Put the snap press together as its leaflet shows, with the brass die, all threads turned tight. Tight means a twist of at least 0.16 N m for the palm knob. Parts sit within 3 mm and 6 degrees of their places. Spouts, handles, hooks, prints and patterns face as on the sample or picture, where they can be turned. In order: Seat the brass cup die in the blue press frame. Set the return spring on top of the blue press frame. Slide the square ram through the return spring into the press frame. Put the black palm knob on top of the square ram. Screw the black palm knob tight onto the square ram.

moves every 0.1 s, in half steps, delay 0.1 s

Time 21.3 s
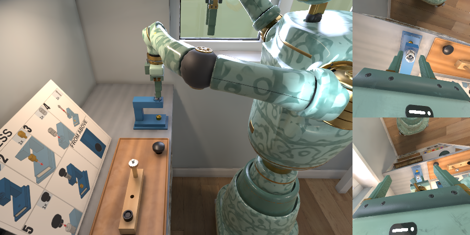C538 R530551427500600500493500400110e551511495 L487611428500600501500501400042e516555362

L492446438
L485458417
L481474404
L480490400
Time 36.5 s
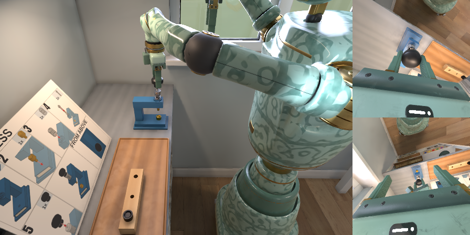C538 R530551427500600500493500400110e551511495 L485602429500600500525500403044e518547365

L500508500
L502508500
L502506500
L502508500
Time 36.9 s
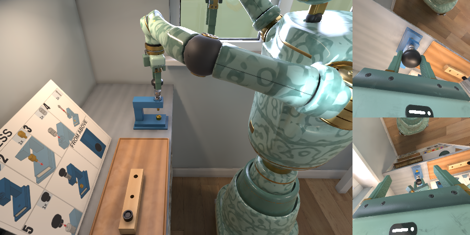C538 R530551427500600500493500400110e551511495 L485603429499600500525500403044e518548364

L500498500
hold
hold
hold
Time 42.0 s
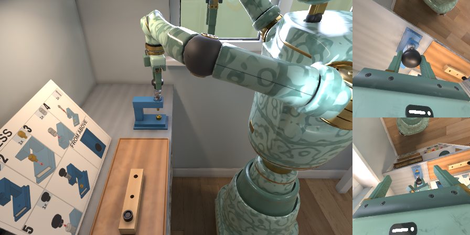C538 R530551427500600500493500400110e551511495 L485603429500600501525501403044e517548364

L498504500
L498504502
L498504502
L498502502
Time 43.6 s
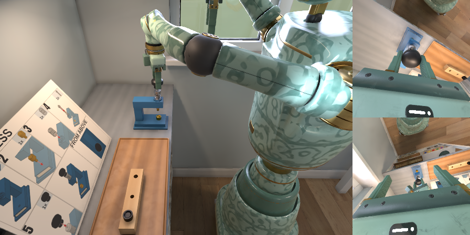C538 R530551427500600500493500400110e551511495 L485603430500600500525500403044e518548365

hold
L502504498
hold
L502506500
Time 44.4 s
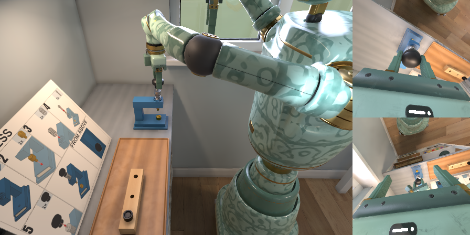C538 R530551427500600500493500400110e551511495 L486603430500600500525500403044e518548365

hold
L501504494
L501504494
L499502496
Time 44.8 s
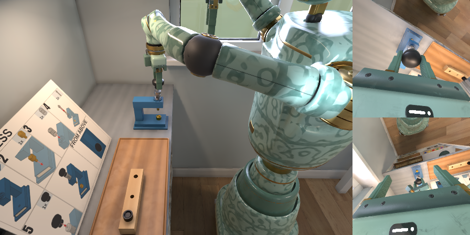C538 R530551427500600500493500400110e551511495 L486603429500600501525501403044e518548364

L499502496
L499504496
L498504498
L498502498
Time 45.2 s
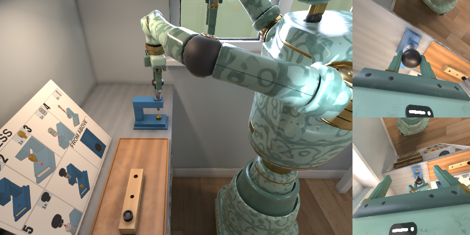C538 R530551427500600500493500400110e551511495 L485603429500600501525501403044e517548363

L496502497
L494504497
hold
L502504500
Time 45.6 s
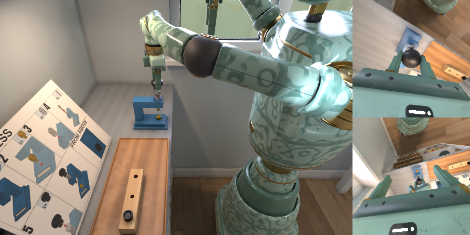C538 R530551427500600500493500400110e551511495 L485603428500600500525500403044e517548363

hold
L502502500
hold
hold
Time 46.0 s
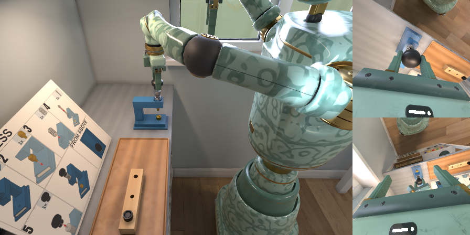C538 R530551427500600500493500400110e551511495 L485604428500600500525500403044e517548363

L498504500
L498502502
L497502504
L497504504
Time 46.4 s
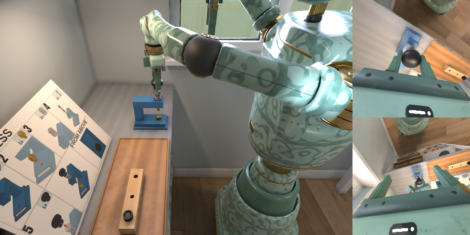C538 R530551427500600500493500400110e551511495 L485603429500600500525500403044e518548364

L497504504
hold
L498502502
L499502504
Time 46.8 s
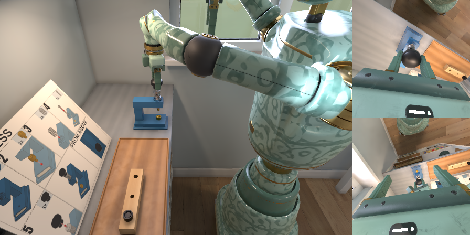C538 R530551427500600500493500400110e551511495 L484603429500600500525500403044e518548365

hold
L500500502
L500500498
L500502498
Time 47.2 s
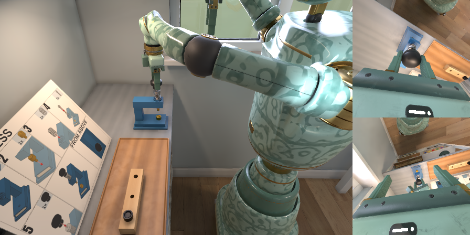C538 R530551427500600500493500400110e551511495 L484604429500600500525500403044e518549365

L500504500
L500504500
L502504500
hold
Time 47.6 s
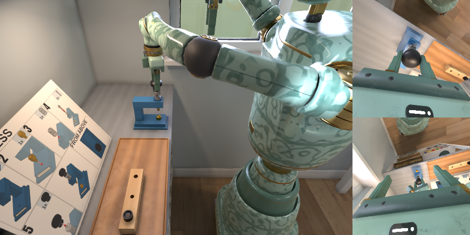C538 R530551427500600500493500400110e551511495 L484605429500600500525500403044e518549365

L500502500
L500504500
L502506500
hold
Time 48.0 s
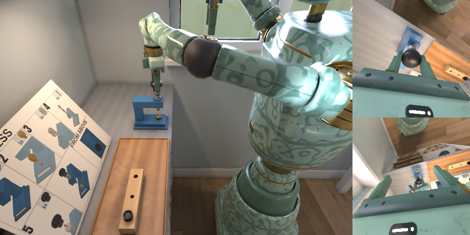C538 R530551427500600500493500400110e551511495 L484605429500600500525500403044e518550365

L500504502500500500500
hold
L500504500498500500500
hold
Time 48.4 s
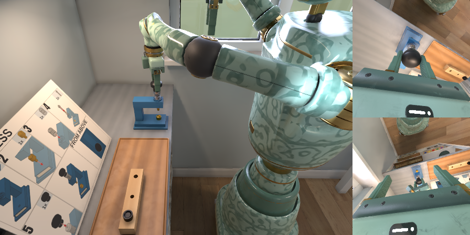C538 R530551427500600500493500400110e551511495 L484605429500600499525499403044e518550366

L502504500498500500500
L500500500500500500500
hold
hold
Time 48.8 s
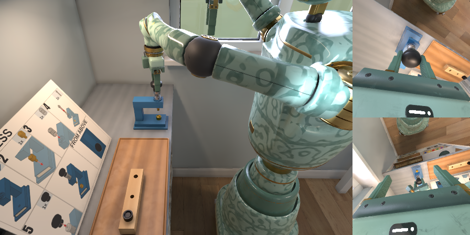C538 R530551427500600500493500400110e551511495 L484605429500600498525498403044e518550366

hold
hold
L500500500500544500500
L500500500500590498500
L500500500500608498500
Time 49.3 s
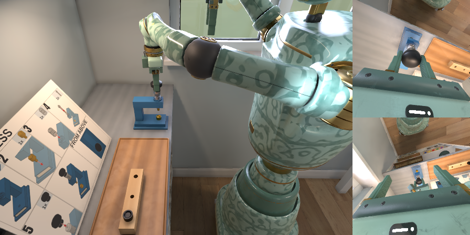C538 R530551427500600500493500400110e551511495 L484605429500600499494499400044e518552366

L500502498500610498500
L502502498498610498500
L500502498498610498500
L500502498498610498500
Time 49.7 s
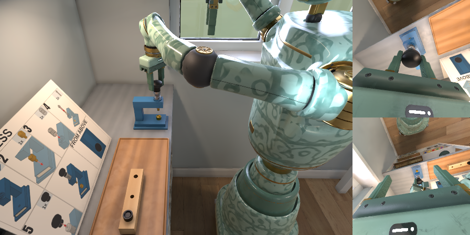C538 R530551427500600500493500400110e551511495 L484605429500600500423500436044e517557366

L501502496498610498500
L501504496498608498500
L500504498498608498500
L500504498498610498500
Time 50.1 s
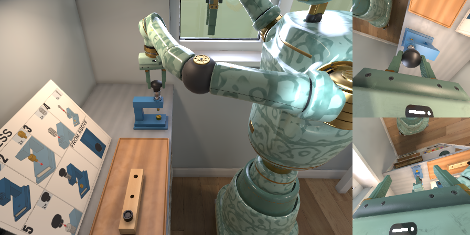C538 R530551427500600500493500400110e551511495 L484605429501600499400501502044e517561366

L500504498498612498500
L500504498499610496500
L501504496499610496500
L501504496499610496500
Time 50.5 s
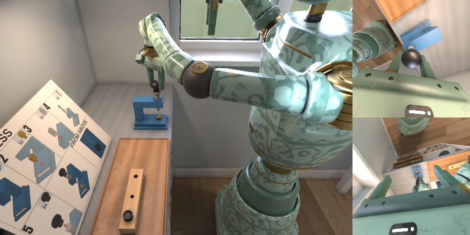C538 R530551427500600500493500400110e551511495 L484605429500600499433501574044e517566368

L501506496499610496500
L501506496498610498500e501508506
L501506496498608498500e500498502
L501506496496608497500e500494502
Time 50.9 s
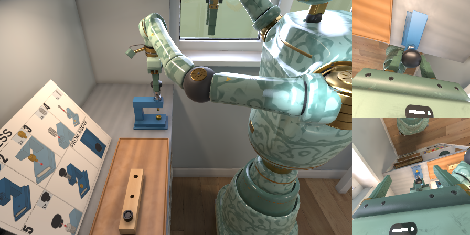C538 R530551427500600500493500400110e551511495 L484605429500600500518500598044e518569369

L501506496496610497500
L499506496496608497500e502500502
L499506496498610498500
L499506496498610498500e500500500
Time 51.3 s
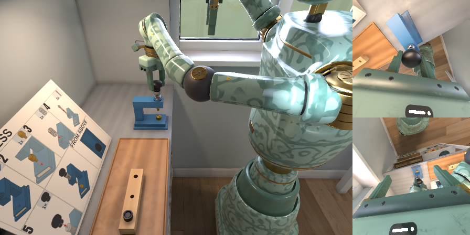C538 R530551427500600500493500400110e551511495 L484605429501600499584500554044e518569369

L498506498498602500500
L498506498498566500500
hold
hold
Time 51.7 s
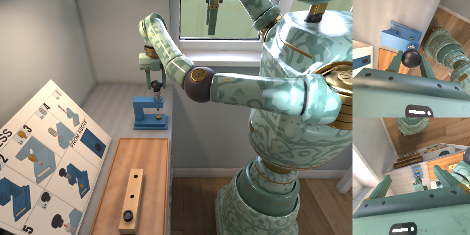C538 R530551427500600500493500400110e551511495 L484605429501600499600500508044e518570369

hold
L498506500498534500500
L500506500500564500500
L500506500500548500500
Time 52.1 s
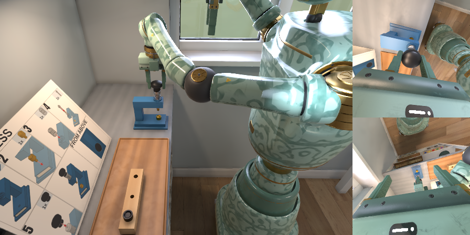C538 R530551427500600500493500400110e551511495 L484605429501600498600499492044e519570370

hold
hold
hold
L500500500500500500500
hold
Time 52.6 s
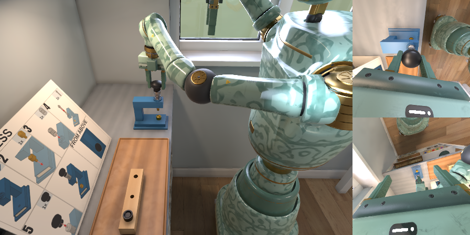C538 R530551427500600500493500400110e551511495 L484605429500600499597499477044e519571370

hold
hold
L500498500500500500500
hold
hold
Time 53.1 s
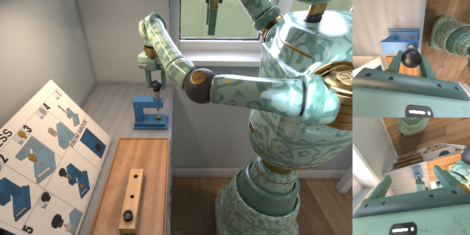C538 R530551427500600500493500400110e551511495 L484605429501600499597499477044e519571370

hold
L500502500500486502512
L500506500500466502500
L500504498499436504500
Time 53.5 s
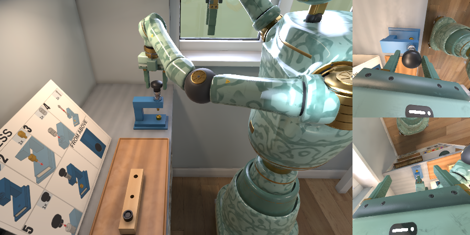C538 R530551427500600500493500400110e551511495 L484605429501600498599499484056e519571370

L500500498499410504500
L502498500500398502500
L502498500500394502500
L500498500499394504500
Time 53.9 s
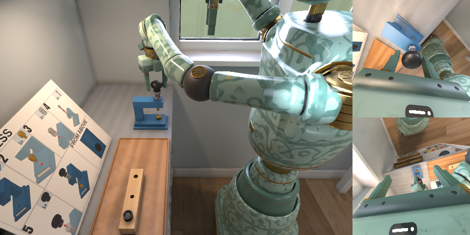C538 R530551427500600500493500400110e551511495 L484606429501600498588500548056e518568369

L500498500499392504500
L502498500500392502500
L500498500500394502500
L500496500499394504500
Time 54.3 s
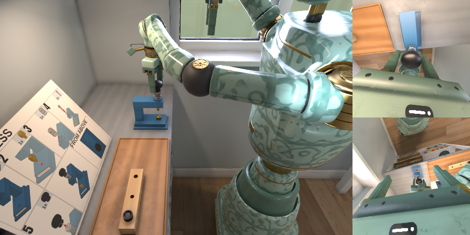C538 R530551427500600500493500400110e551511495 L484606429501600498527501596056e517564367

L500498500499394504500
L500498498500394502500
L500498498500392502500
L502498500500394502500
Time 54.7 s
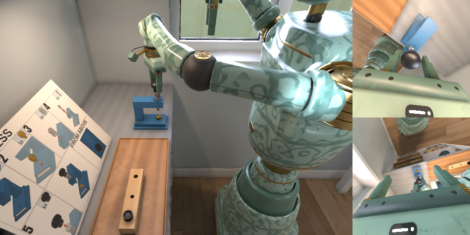C538 R530551427500600500493500400110e551511495 L484606429501600498450502587056e517559366

L502498502499394504500
L500498500499394504500e502472500
L500498500502394502500
L502496500502392502500
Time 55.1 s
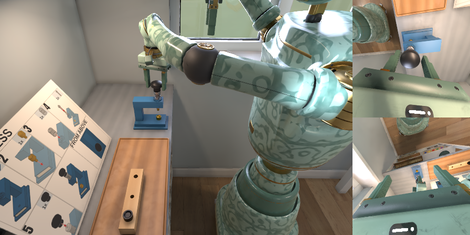C538 R530551427500600500493500400110e551511495 L484606429501600499401501516056e517553366

L502498500500394502500
L502498500500394502500
L500498500500394502500e507472505
L500498500500394502500
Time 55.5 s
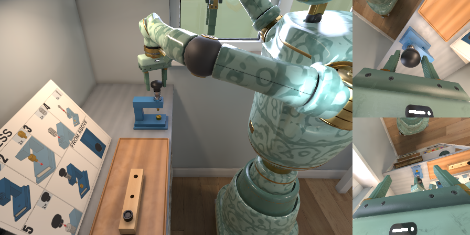C538 R530551427500600500493500400110e551511495 L484606429501600499420500441056e518548366

L500498500500394502500e506486503
L502498500500394502500e500502498
L502500500502394502500
L500500498499394504500e500498498
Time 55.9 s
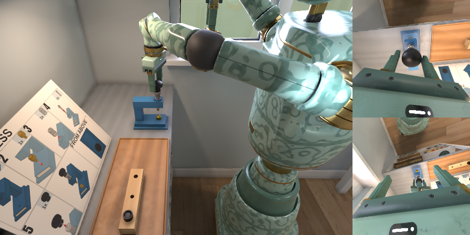C538 R530551427500600500493500400110e551511495 L484606429501600499476499403056e519546367

L500498498499394504500e498502500
L502498500500394502500
L502498500502404502460e498502498
L500498500500452502460
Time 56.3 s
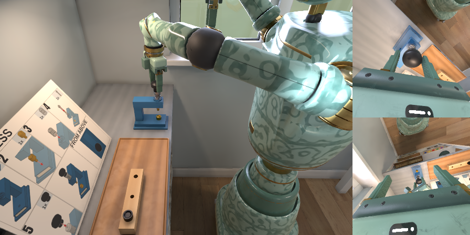C538 R530551427500600500493500400110e551511495 L484606429500600498558499419044e519545367

L500500500500506500460
L500502500500558498490
L502502498500592498490
L502502498500606498490
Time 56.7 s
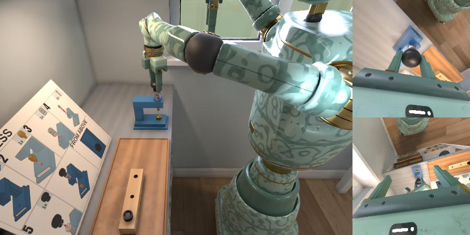C538 R530551427500600500493500400110e551511495 L484606429500600499530499405044e518549366

L502502498498610498500
L502502498498610498500
L501504496496608497500
L501504496496608497500
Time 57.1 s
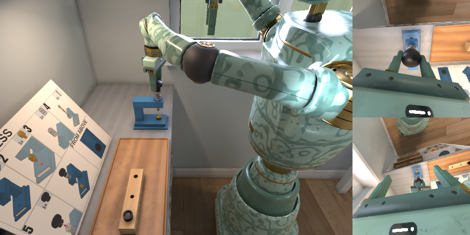C538 R530551428500600500493500400110e551511495 L484605430500600500452500412044e517554365

L501504494496608497500
L501504494496610497500
L499504496498610500500
L499504496498608500500
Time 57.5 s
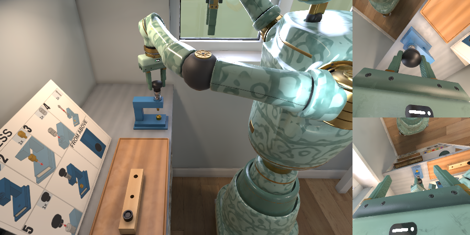C538 R530551427500600500493500400110e551511495 L484605430502600500407501463044e517558366

L499504496498608500500
L497504495498610500500
L496506497500608500500
L498506498500608500500
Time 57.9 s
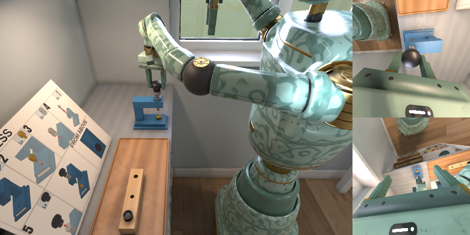C538 R530551427500600500493500400110e551511495 L484605429502600499409502541044e517563367

L498506498500608500500
L498506498500610498500
L498506500500608498500
L498506500501608496500e503512505
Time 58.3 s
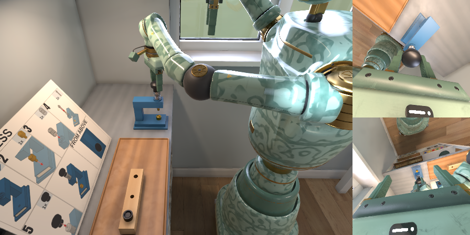C538 R530551427500600500493500400110e551511495 L484605429501600499465501594044e518567368

L498506500501610496500
L500506498501610496500e500506500
L500506498500608498500e496498497
L500506500500608498500
